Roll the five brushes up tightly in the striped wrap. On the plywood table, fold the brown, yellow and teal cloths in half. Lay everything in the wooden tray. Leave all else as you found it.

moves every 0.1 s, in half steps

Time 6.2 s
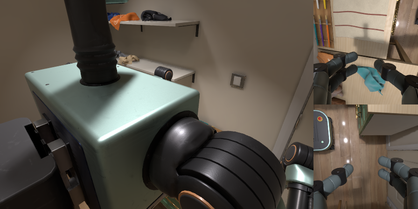C528 R594638351495594533569479570040t500471645i512528646m488528646e555616273 L519623467518597518433526431026t500522645i512479647m488479647e460609409

B503500500
B512499500
B523499500
B534499500
B544498500
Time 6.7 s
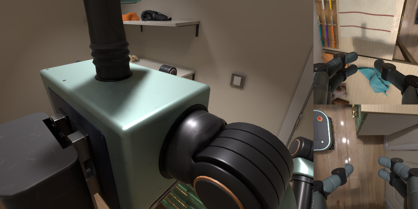C528 R602638358496594533569479570040t500471645i512528646m488528646e561616280 L527623474518597519433526431026t500522645i512479647m488479647e467608415

B552498500
B556498500
B557497500
B558497500
B554498500
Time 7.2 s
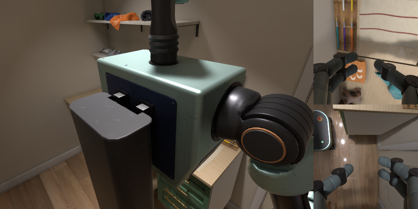C528 R625638380495594532569479570040t500471645i512528646m488528646e583616300 L550623496518597518433526431026t500522645i512479647m488479647e489609435

B549498500
B540498500
B531499500
B519499500
B509500500
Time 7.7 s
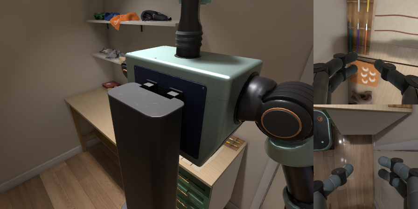C528 R638638392495595532569480570040t500471645i512528646m488528646e598616313 L563624508518597518433525431026t500522645i512479647m488479647e503609449

hold
hold
hold
hold
hold
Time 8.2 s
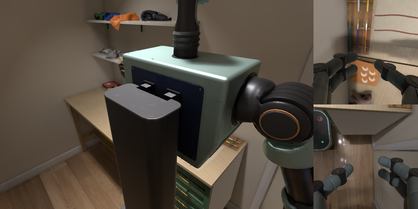C528 R637638391495594532569479570040t500471645i512528646m488528646e598616314 L562623508518597518433526431026t500522645i512479647m488479647e503609449

hold
hold
hold
hold
hold
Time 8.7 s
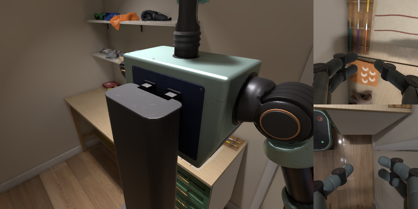C528 R637638391495594533569479570040t500471645i512528646m488528646e598616314 L562623508518597518433526431026t500522645i512479647m488479647e503609449

R500506500e501506504 L500506500e503504500
R500516500e501518504 L500516500e503516500
R499528499e501532504 L499528499e501530501
R499540499e500540503 L497540497e500540500
R499550499e496544501 L497550497e499544499
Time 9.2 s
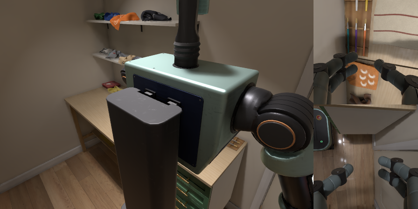C528 R638646391495594532569479570040t500471645i512528646m488528646e598623314 L562631508518597518433526431026t500522645i512479647m488479647e503615449

R497548500e494544502 L499548499e500542497
R496540498e497542503 L499540499e501540501
R497536497e501540501 L497536500e501538501
R499538499e501540501 L497538500e501538501
R499538499e501540504 L499538499e503538500
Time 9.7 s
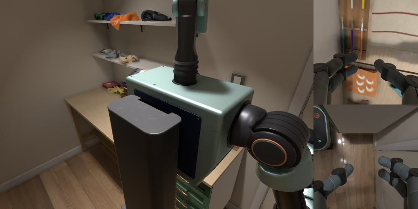C528 R637658391495594533569479570040t500471645i512528646m488528646e597634314 L562643508518597518433526431026t500522645i512479647m488479647e503626449

R499536499e501540504 L499536499e503538500
R499536499e503540503 L499534499e503538503
R499538499e500542503 L499538499e501540501
R499540499e500542503 L499540499e501540501
R499538499e500542503 L499540499e501540501
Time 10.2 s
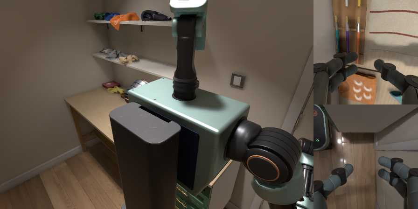C528 R637669391495594532569479570040t500471645i512528646m488528646e597645314 L562654508518597518433526431026t500522645i512479647m488479647e503637449

R499530499e504540504 L499532499e504538504
R499520499e507534505 L499520499e505530506
hold
R499500499
hold
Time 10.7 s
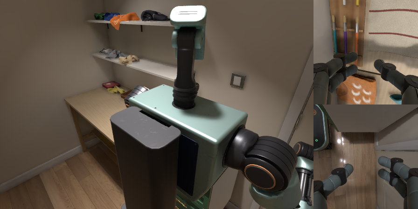C528 R637673391495594533569479570040t500471645i512528646m488528646e598651314 L562658508518597518433526431026t500522645i512479647m488479647e504643450

hold
hold
L501506504
L506514510499500501500
L513524521497500503500t500499500
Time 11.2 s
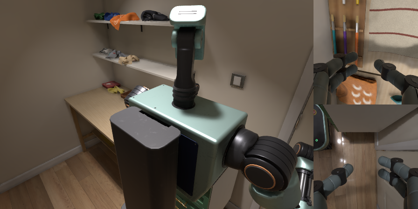C528 R637673391495594532569479570040t500471645i512528646m488528646e598651314 L563660509518597518432525431026t500522645i512479647m488479647e504643450

L518536529496502504500
L519542531496502504500
L520546528496500504500t500501500
L517546525498500504500t500497499i500503499m500503499
L516546524500500503500t500501500i500501500m500501500
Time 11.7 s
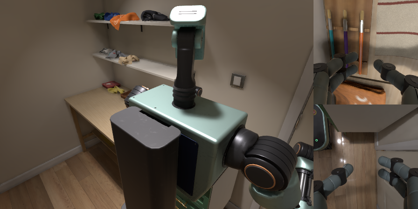C528 R637673391495594532569479570040t500471645i512528646m488528646e598651314 L569673518513598513431519430023t500521645i512480646m488480646e510639453

L513548521499500501500t500497499i500503499m500503499
L513550518t500501501i500499501m500499501
L512552513500502500500
L511552512
L508552509
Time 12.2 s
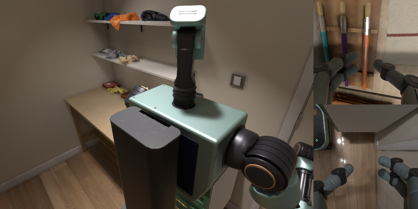C528 R637673391495594532569479570040t500471645i512528646m488528646e598651314 L572686522512599512430517431025t500521645i512480647m488480647e513636455

L505552506
L503540503
L501522501
L500508500
hold
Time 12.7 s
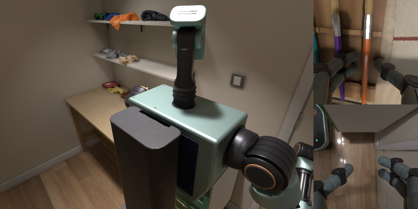C528 R637673391495594532569479570040t500471645i512528646m488528646e598651314 L574695523512598512430517431025t500522645i512480647m488480647e515635455

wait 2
Li500506500m500506500
hold
Li500506499m500506499
Li500506499m500506499
Li500506500m500506500
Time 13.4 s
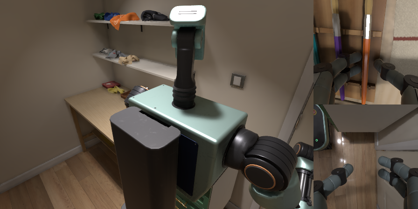C528 R637673391495594532569479570040t500471645i512528646m488528646e598651314 L574695523512598512430518431018t500521645i512486647m488486647e515635455

Li500505500m500505500
Li500505500m500505500
Li500506500m500505500
Li500501500m500501500
Lt500496499i500502499m500502499
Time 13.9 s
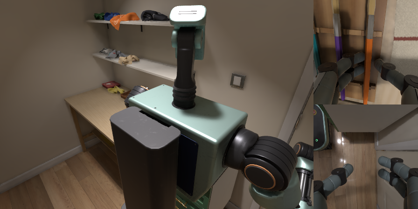C528 R637673391495594532569479570040t500471645i512528646m488528646e598651314 L574695523512598512430518431014t500522646i512491648m488491647e515634455

Lt500492497i500504497m500504497
Lt500490497i500506497m500506497
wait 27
Lm500505498
hold
hold
hold
hold
hold
hold
hold
Lt500490497
hold
Lt500491497
hold
hold
hold
hold
hold
hold
hold
hold
hold
hold
hold
hold
hold
hold
hold
hold
hold
hold
hold
hold
Lt500490497
hold
hold
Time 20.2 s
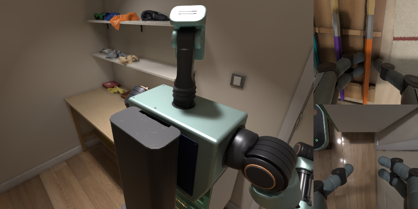C528 R637673391495594532569479570040t500471645i512528646m488528646e598651314 L573695523512599512430517431013t500521645i512491646m488491646e515634455

hold
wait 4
L499496499
L499494499
hold
hold
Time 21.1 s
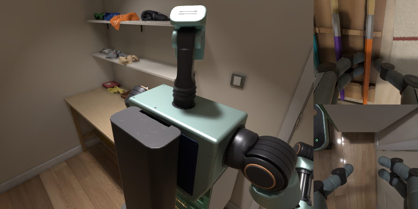C528 R637673392495594532569479570040t500471645i512528646m488528646e598651314 L573695523512598512430517431013t500521646i512491646m488491646e515635455

hold
Lt500490496m500505499
hold
hold
Lm500505498
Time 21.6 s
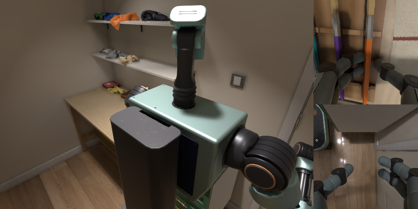C528 R637673391495594532569479570040t500471645i512528646m488528646e598651314 L573695523512598512430517431013t500521645i512491646m488491647e515635455

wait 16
Li500505498
hold
hold
hold
hold
hold
hold
hold
hold
hold
hold
Lt500494498i500503499m500503499
Lt500499500i500501500m500501500
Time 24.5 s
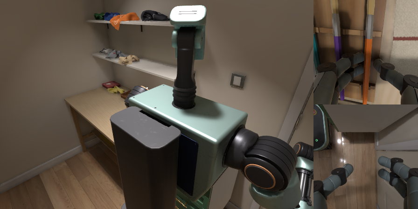C528 R637673391495594532569479570040t500471645i512528646m488528646e598651314 L574695523512598512430518431013t500521645i512491647m488491647e515635455

Lt500501500i500499500m500499500
Lt500503500i500497500m500497500
Lt500504500i500496500m500496500
Lt500501500i500495500m500495500
Lt500498500i500493500m500492500
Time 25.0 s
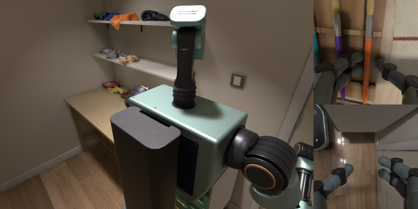C528 R637673391495594532569479570040t500471645i512528646m488528646e598651314 L574695523513598512430518431019t500524646i512488647m488488647e515635455

Lt500495500
hold
Li500498500m500498500
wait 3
Lt500498499
L497496500
hold
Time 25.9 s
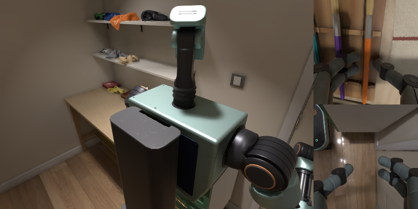C528 R637673391495594532569479570040t500471645i512528646m488528646e598651314 L573695523512598512430518431021t500520645i512482647m488481647e515635455

hold
Lt500501500
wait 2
L499498499499500501500
L499498499496500504500
L500498500493500507500
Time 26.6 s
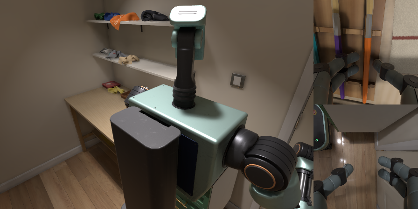C528 R637673391495594532569479570040t500471645i512528646m488528646e598651314 L573695523510599510430515430021t500520645i512482647m488481647e516634456

L500500500491500511500
L500498500492500509500
L499496499494500505500
hold
hold
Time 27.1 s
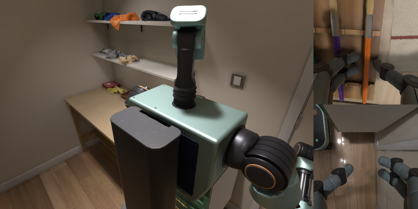C528 R637673391495594532569479570040t500471645i512528646m488528646e598651314 L573695523505600505429507430021t500520645i512482647m488481647e520627459

hold
L499498499
Lt500497500i500504500m500504500
Lt500496500i500505500m500506500
Lt500496500i500505500
Lt500496501i500505500m500506500
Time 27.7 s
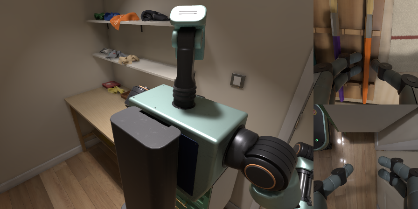C528 R637673391495594532569479570040t500471645i512528646m488528646e598651314 L574695523505600505429507430013t500516645i512486647m488486647e520627459

Lt500496501i500505500m500506500
Lt500495500i500505500m500506500
Lt500499500i500506500m500503500
Lt500496498i500502499m500503498
Lt500493497i500504498m500505497
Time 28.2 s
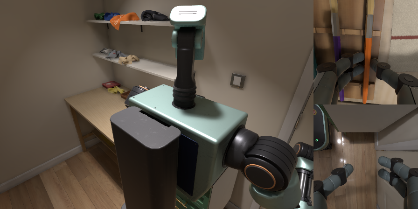C528 R637673391495594532569479570040t500471645i512528646m488528646e598651314 L574695523505600505429507430008t500515646i512490647m488490647e520627459

Lt500489496i500506497m500507497
Li500506497m500507497
Lt500490496
Li500507497m500508497
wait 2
L497492497
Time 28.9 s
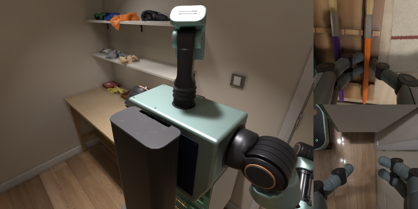C528 R637673391495594532569479570040t500471645i512528646m488528646e598651314 L574695523505600505429507430006t500513646i512490647m488490647e520627459

L497484497
L496470496501500499500
L493458493503500497500
L483456475
L477460456
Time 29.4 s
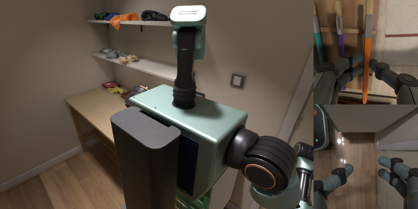C528 R637673391495594532569479570040t500471645i512528646m488528646e598651314 L573688522506600506429509430006t500513646i512490647m488490647e517632456

L474468440
L476478431499500501500
L476486431
L477490429
L477492429497500503500
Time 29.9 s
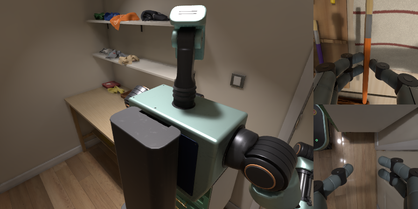C528 R637673391495594532569479570040t500471645i512528646m488528646e598651314 L566681503506600506429509430006t500513646i512490647m488490647e509645444

L477496432
L477500429497500503500
L476504431497500503500
L476508431497502503500
L479512431497502503500
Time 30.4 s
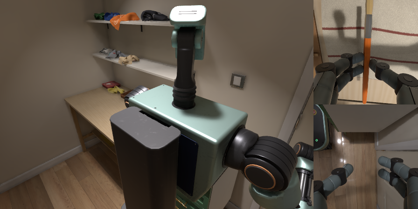C528 R637673391495594532569479570040t500471645i512528646m488528646e598651314 L559682484504600504429506430006t500513646i512490647m488490647e505652429

L478516434496500504500
L478520434496500504500
L479530441
L480540451499500501500
L485544468499500501500
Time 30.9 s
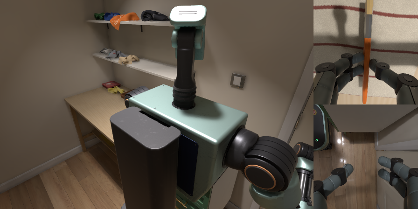C528 R637673391495594532569479570040t500471645i512528646m488528646e598651314 L554689468502600502428502430006t500513646i512490647m488490647e502656411

L491542484
L496530496
L499518499
hold
L499500499
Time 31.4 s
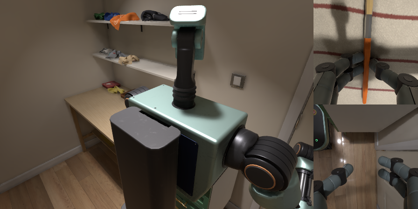C528 R637673391495594532569479570040t500471645i512528646m488528646e598651314 L553697466501600501428502430006t500513646i512490647m488490647e500656408

hold
hold
Lt500492497i500505498m500506498
Lt500498498i500500499m500501499
Lt500504500i500495500m500494500
Lt500506500i500493500m500492500
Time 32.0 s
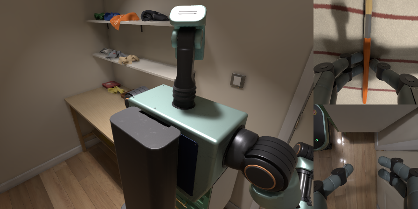C528 R637673391495594532569479570040t500471645i512528646m488528646e598651314 L553697466501600501428502430011t500515645i512487646m488487647e500656408

Lt500506500i500493500m500492500
Li500496500m500496500
Lt500501500
hold
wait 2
L497492500
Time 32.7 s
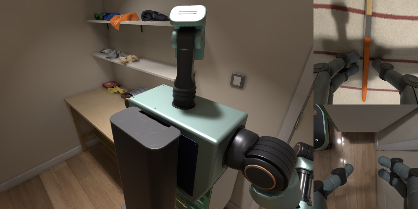C528 R637673391495594532569479570040t500471645i512528646m488528646e598651314 L553697466501600501428502430020t500519646i512482647m488482647e500656408

L497482500
L500468503501500499500
L501456507503500497500
L507452529504500496500
L514454552504500496500
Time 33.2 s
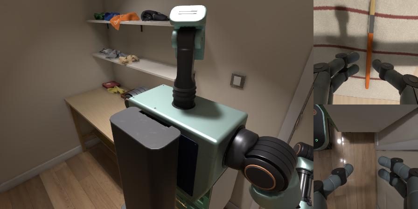C528 R637673391495594533569479570040t500471645i512528646m488528646e598651314 L554688468503600504428505430020t500519646i512482647m488482647e501656411

L522464566504500496500
L524476572505500493500
L525482577505500493500
L525486577504498496500
L527490572504498496500
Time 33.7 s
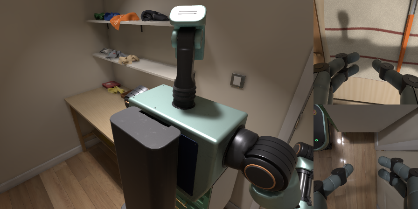C528 R637673391495594533569479570040t500471645i512528646m488528646e598651314 L561682489507599507429510430020t500519646i512482647m488482647e505652431

L528492574506500495500
L528496574506500495500
L530500573505500493500
L531502574506500495500
L533504573506500495500
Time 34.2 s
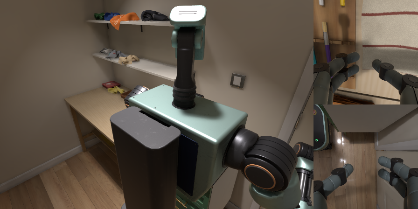C528 R637673391495594532569479570040t500471645i512528646m488528646e598651314 L569681507511599511430515430020t500519646i512482647m488482647e510643446

L533508573506498495500
L531514571506498495500
L533520567506500495500
L532528560
L522534537503500497500
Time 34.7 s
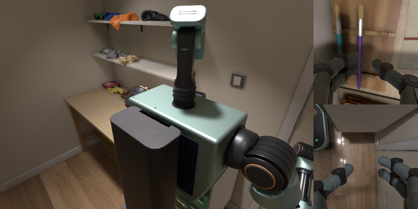C528 R637673391495594532569479570040t500471645i512528646m488528646e598651314 L578686527514598515431521431020t500519646i512482647m488482647e519628458

L513540518503500497500
L504534504
L500520500
hold
hold
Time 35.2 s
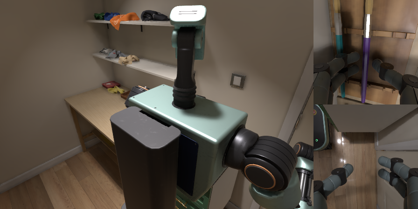C528 R637673391495594532569479570040t500471645i512528646m488528646e598651314 L581695531516597516431522431020t500519646i512482647m488482647e522623461

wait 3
L497498497
hold
hold
Lt500497500i500503500m500504500
Lt500495500i500505500m500506500
Lt500495500
Lt500495500i500505500m500506500
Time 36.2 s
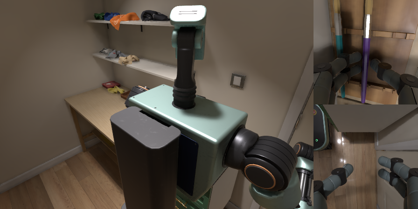C528 R637673391495594532569479570040t500471645i512528646m488528646e598651314 L581695531516597516431522431014t500516646i512485647m488485647e522624461

Lt500495500i500505500m500506500
Lt500495500i500505500m500506500
Lt500498499i500501499m500502499
L497498497t500495497i500503498m500504497
Lt500492496i500505497m500507496
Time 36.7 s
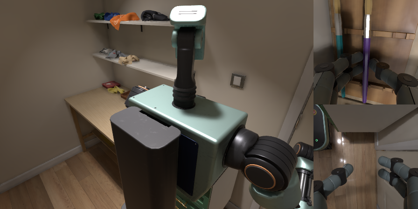C528 R637673391495594532569479570040t500471645i512528646m488528646e598651314 L581695531516597516431522431008t500513646i512488647m488489647e522624461

Lt500491496i500506498
Li500506498
hold
hold
L497490497
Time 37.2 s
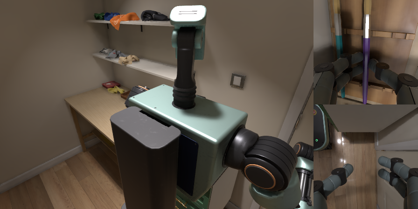C528 R637673391495594532569479570040t500471645i512528646m488528646e598651314 L581695531516597516431522431006t500512645i512488646m488489647e522624461

L497480497
L495466494
L489456488
L479454468499500501500
L468462443497500503500
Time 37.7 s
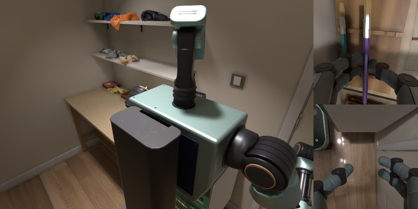C528 R637673391495594532569479570040t500471645i512528646m488528646e598651314 L579686528515598516431522431006t500512645i512488646m488489647e518630457

L465472427496500504500
L465482421494502505500
L466488420494502505500
L468492422494500505500
L466494420494500505500
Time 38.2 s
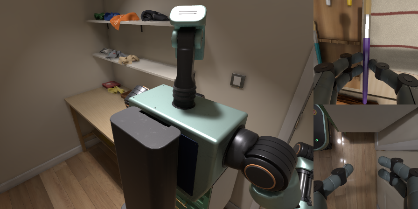C528 R637673391495594532569479570040t500471645i512528646m488528646e598651314 L570681507512599512430517431006t500512645i512488646m488489647e510644444

L466496420494500505500
L465500421496500504500
L466502423496500504500
L466504420496500504500
L466506420496502504500
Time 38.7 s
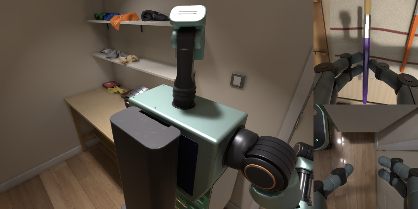C528 R637673391495594532569479570040t500471645i512528646m488528646e598651314 L562681488509599509429512430006t500512645i512488646m488489647e504653428

L468510424496502504500
L468514424496500504500
L467522427497500505500
L472524442
L485514471499500501500
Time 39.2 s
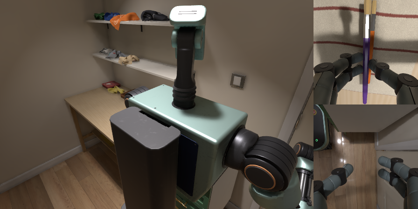C528 R637673391495594532569479570040t500471645i512528646m488528646e598651314 L553686467505600506429508430006t500512645i512488646m488489647e501656408

L495504491
hold
L499498501
L497498500
L497502497499500501500
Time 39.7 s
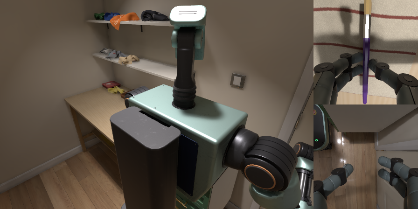C528 R637673391495594532569479570040t500471645i512528646m488528646e598651314 L552687466505600505429507430006t500512645i512488646m488489647e500656407

L497506497
L497514497497500503500
L496522496496500504500
L495524494496500504500
L495522494496500504500
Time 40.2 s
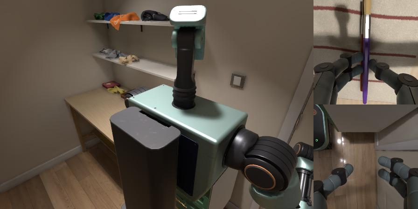C528 R637673391495594532569479570040t500471645i512528646m488528646e598651314 L552692464502600502428503430006t500512645i512488646m488489647e500656407

L496516496496500504500
L497510497
L499504499
hold
hold
